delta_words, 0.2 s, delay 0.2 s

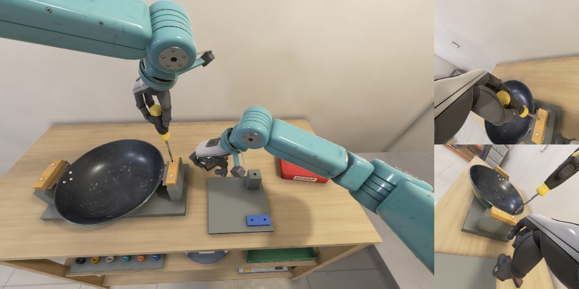R -23 434 314, 0 100 0, -90 0 44, 23, tips 16 21 106, 17 73 108, 6 44 74. L -144 271 353, 0 100 0, 84 0 -55, 23, tips 15 -26 124, 24 -64 126, 6 -63 126. Base. Head -3 46. Camera 577, 0 72 70, 100 0 0

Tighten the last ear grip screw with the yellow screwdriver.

R right 0t500500500i500500500m500500500 L down 3 away 9 ccw 47 close 15t503480494i498513496m499508496
